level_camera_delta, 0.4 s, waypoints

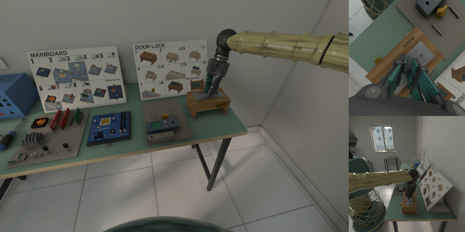R 174 427 647, -20 96 -17, -66 0 75, 14. Camera 1342, 0 68 74, 100 0 0

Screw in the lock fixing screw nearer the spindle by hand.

R511503495500399500500
